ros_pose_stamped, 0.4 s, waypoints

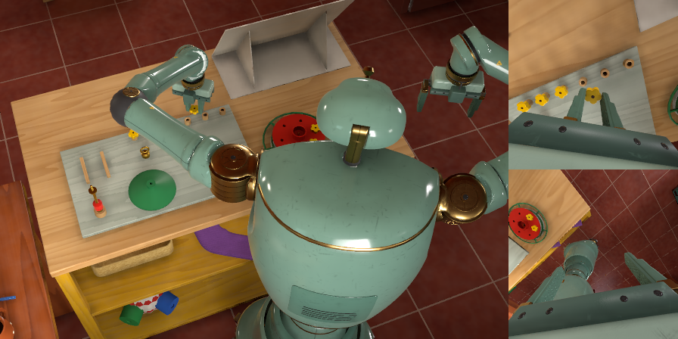R 340 -233 1170, 0 -1 -100, 0 -100 1, 110. L 487 418 873, 2 1 -100, -14 -99 -2, 28. Camera -683 128 2393, 54 5 -84, 12 -99 2
right_pose: {position: {x: 0.3396, y: -0.2329, z: 1.1703}, orientation: {x: 1.000, y: -0.001, z: 0.001, w: 0.003}}
right_gripper: {position: 0.1100}
left_pose: {position: {x: 0.4866, y: 0.4178, z: 0.8728}, orientation: {x: -0.998, y: 0.069, z: -0.008, w: 0.007}}
left_gripper: {position: 0.0277}

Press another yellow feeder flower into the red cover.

right_pose: {position: {x: 0.3398, y: -0.2329, z: 1.1701}, orientation: {x: 1.000, y: -0.001, z: 0.001, w: 0.003}}
left_pose: {position: {x: 0.4961, y: 0.2507, z: 0.8771}, orientation: {x: -0.997, y: 0.073, z: -0.004, w: 0.000}}
left_gripper: {position: 0.0000}
